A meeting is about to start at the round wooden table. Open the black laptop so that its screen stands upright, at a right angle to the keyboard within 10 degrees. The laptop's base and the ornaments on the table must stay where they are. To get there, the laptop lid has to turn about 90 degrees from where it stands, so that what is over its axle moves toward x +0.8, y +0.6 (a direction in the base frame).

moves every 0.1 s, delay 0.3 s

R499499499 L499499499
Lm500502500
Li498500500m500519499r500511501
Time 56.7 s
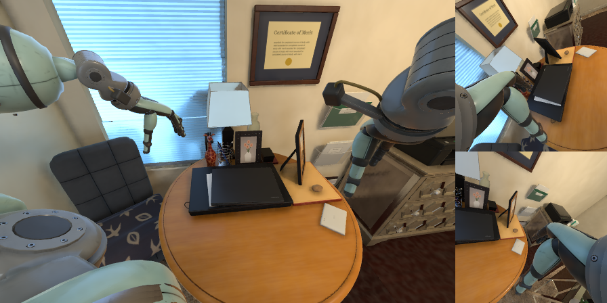C534 R563551317500600500561500579096t515488623i521606624m504606625r487607622e613508246 L459558361500600501439501421096t515512623i521394624m504394625r487393622e382507288

Li496500500m500544485r500542494
Li495500500m502555462r502564467
Lm502541456r503551448
Li498500500m502518469r502524455
Lr501503476
Lm500501493r500500492
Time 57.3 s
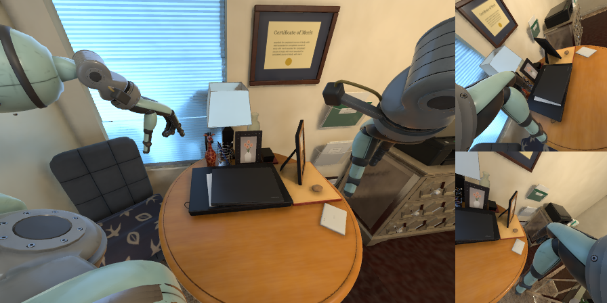C534 R563551317500600500561500579096t515488623i521606624m504606625r487607622e613508246 L459558361500600501439500421074t515512623i516395624m505452591r489457591e382507288

Li499500500
L508508505501499499500t500497501i500504501r500500498
L521522515503498498500t500493501i500507501
L530532521504497498500t500490501i500509501
L533535522505496498500t500489500i500510500
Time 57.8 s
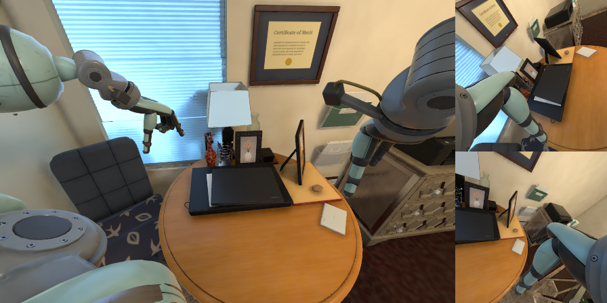C534 R563551317500600500561500579096t515488623i521606624m504606625r487607622e613508247 L460560362501600501439501420071t515512623i515396624m506456575r490460567e382507290

L534535520505496497500t500491499i500510496
L534534518505496497500t500491495i500511491
L533534515506496497500t500489488i500510487
L533534513506496497500t501488484i501509486
L534535511506496497500t500495491i500503493
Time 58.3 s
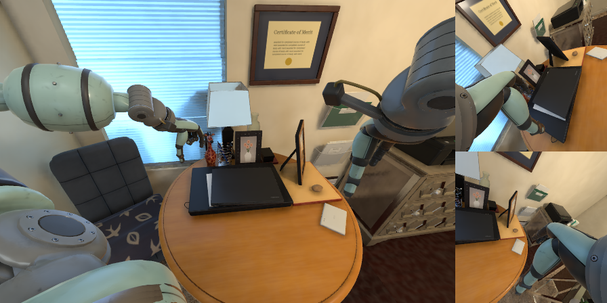C534 R563551317500600500561500579096t515488623i521606624m504606625r487607622e613508246 L478579373504600508445509417046t515496623i515414621m506457575r490460566e388520314

L535537509506495497500t500496493i500502496
L535538507506495497500t499498499i500501500m500500499
L536538504506496497500t500492499i501507499m500500497r500499498
L535538500506496497500t500499500i500501500m501500500r500499500e532554511
L535538496506495497500t501494498i501505498m500500499r500500499e533551507
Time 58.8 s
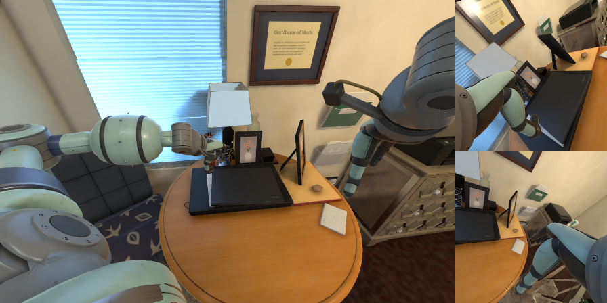C534 R563551317500600500561500579096t515488623i521606624m504606625r487607622e613508246 L498599380509598519453520414030t516484608i516422608m506457575r490460566e401553331

L534538494506495497500t500503498i500497499m500500501r500500501
L534538491505496497500m500500501
L533537488506496497500t500504500r500500501
L533538486506495496500
L524528488504497497500
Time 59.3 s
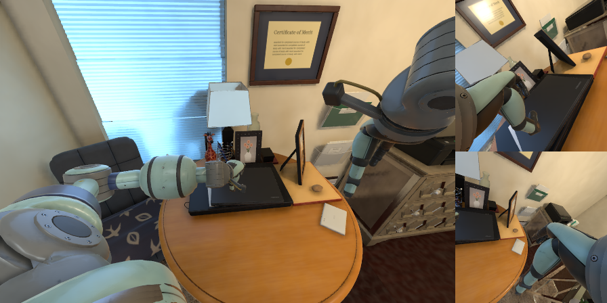C534 R563551317500600500561500579096t515488623i521606624m504606625r487607622e613508246 L517620379512595529461531413027t516482607i516424607m506457574r490459565e419581333

L510511493502499499500
hold
L499499499
hold
L500507504
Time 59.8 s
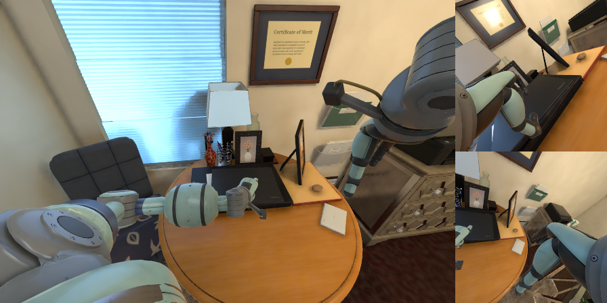C534 R563551316500600500561500579096t515488623i521606624m504606625r487607622e613508246 L527632374513593535466538414029t516484607i516423607m506457574r490459566e429594329

L500518510502501499500
L500526513503501498500e502505497
L500528513503501499500
L500523513502501499500
L499516511
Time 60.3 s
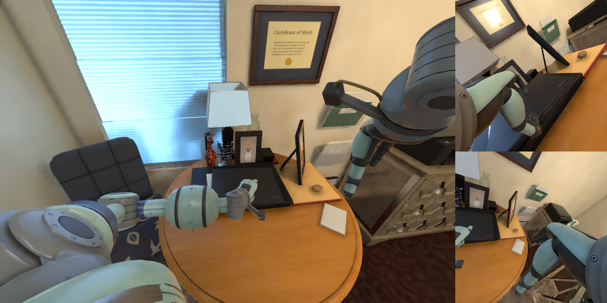C534 R563551317500600500561500579096t515488623i521606624m504606625r487607622e613508246 L527639378515592537466540415029t516484607i516423607m506457574r490459566e429596328

L499509510501500499500
L499503509
L499499507
L499495503
L499492502
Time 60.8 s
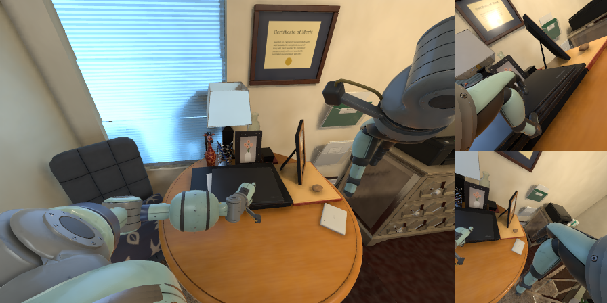C534 R563551317500600500561500579096t515488623i521606624m504606625r487607622e613508246 L527647385516591539466542416029t516484607i516423607m506457574r490459566e431598327

L499490502
L499485501503500499500t499498499
L498477500507500497500t498497498
L498480500507500497500
L499489500
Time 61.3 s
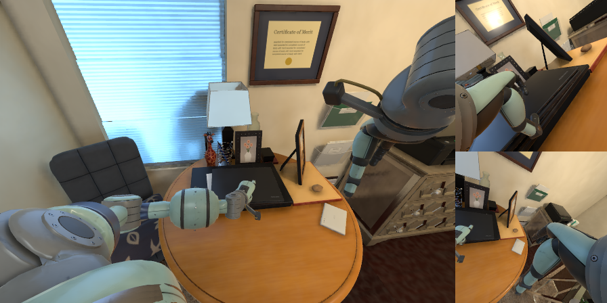C534 R563551316500600500561500579096t515488623i521606624m504606625r487607622e613508246 L527643385517590540466544417031t517486608i516423607m506457574r490459566e430597327

hold
Lt497497498
L499497501
L499489501504500498500
L498477501510500496500t498497497e495497500
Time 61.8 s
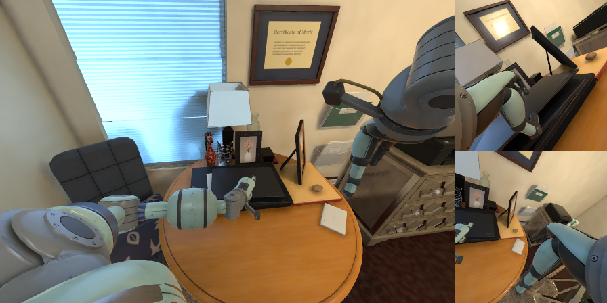C534 R563551317500600500561500579096t515488623i521606624m504606625r487607622e613508246 L527639386519587546467549419030t517484608i516423607m506457574r490459566e429597327

L497469502514500494500e493497499
L497466504517500493500e494498498
L497467506517500493500t499499498
L498467508517500493500t499500498
L498467511514500494500
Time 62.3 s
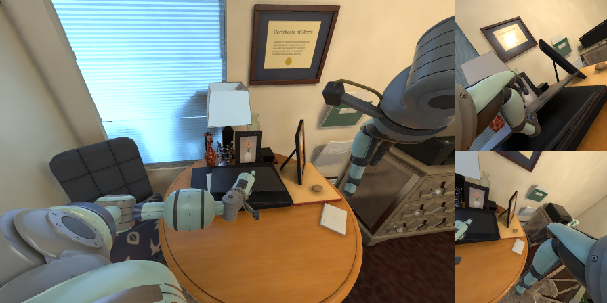C534 R563551316500600500561500579096t515488623i521606624m504606625r487607622e613508246 L527628388525575561472566431027t515482606i516423607m506457574r490459566e427596326

L498465515509500496500t499501499
L498463522505500498500
L498465526t500501499e501483515
L498467531t500501499e503482517
L498471535t500501499e505484515
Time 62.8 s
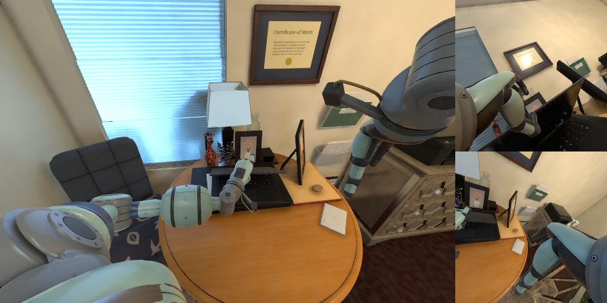C534 R563551317500600500561500579096t515488623i521606624m504606625r487607622e613508246 L527609396531558575478582447028t515482606i516423607m506457574r490459566e425593328

L499476538e507486513
L498479540t500501499
L498484541
L498487542
L498491540
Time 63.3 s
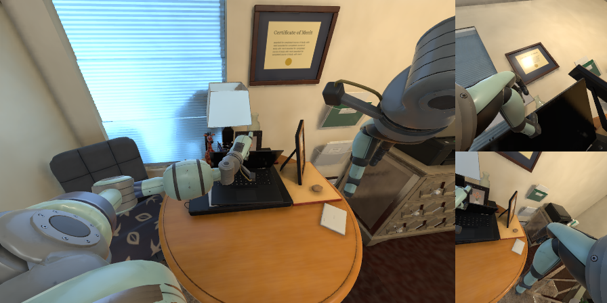C534 R563551317500600500561500579096t515488623i521606624m504606625r487607622e613508246 L526594415531557576478582447029t516483606i516423607m506457574r490459566e428585336

L498493537t499501499
L498495533
L498497527e514495508
L498498519
L499498511
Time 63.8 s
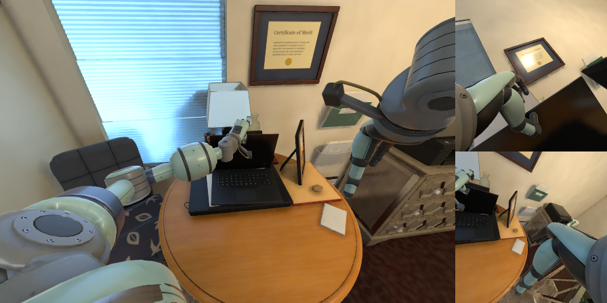C534 R563551317500600500561500579096t515488623i521606624m504606625r487607622e613508246 L525589437531558575478582446029t516483606i516423607m506457574r490459566e436582341

L499498505t499502499
hold
L499499500
hold
hold
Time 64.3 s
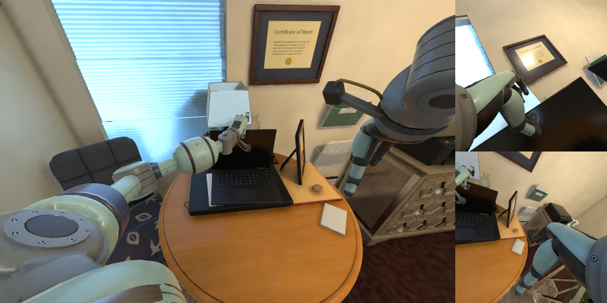C534 R563551316500600500561500579096t515488623i521606624m504606625r487607622e613508246 L525588442531558575478582447029t516484607i516423607m506457574r490459566e439580342

L499499492
L500497480i500499500
L501495466t500504504i499496505
L500494453t500507509i499492510
L500493446t500508510i500495509e478499492
L501493445i500496506e481498493
L501494448e486500493
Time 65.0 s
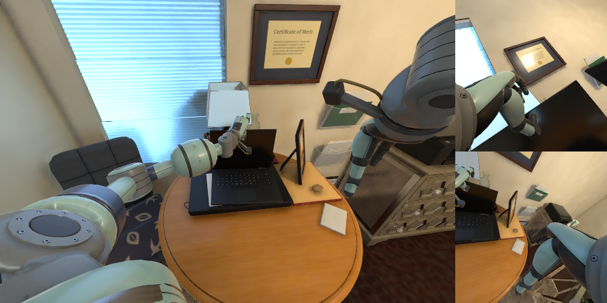C534 R563551316500600500561500579096t515488623i521606624m504606625r487607622e613508246 L525587432531558576478582447033t515486609i516420610m506457574r490459566e432581339

L502495451t500500501e490502494
L501496465
L500499484
hold
hold
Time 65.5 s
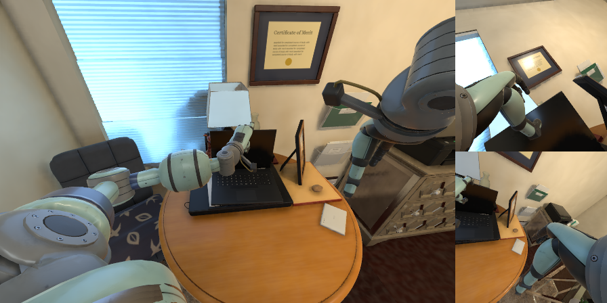C534 R563551317500600500561500579096t515488623i521606624m504606625r487607622e613508246 L526584404532557576478582447042t515492617i515414619m506457574r490459566e424581336

L500499499
hold
hold
L499499499
hold
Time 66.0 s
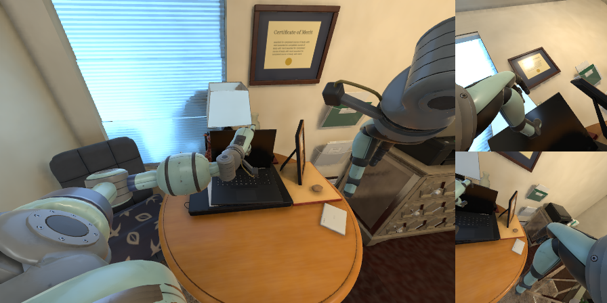C534 R563551316500600500561500579096t515488623i521606624m504606625r487607622e613508246 L526584403531557576478582447042t515492618i515414619m506457574r490459566e424581336

hold
hold
hold
hold
hold
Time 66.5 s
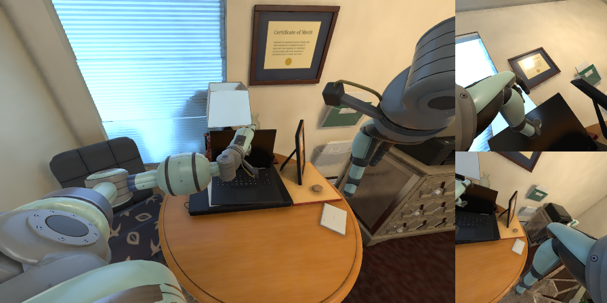C534 R563551317500600500561500579096t515488623i521606624m504606625r487607622e613508246 L526584403531558576478582447042t515492618i515414619m506457574r490459566e424581336

done
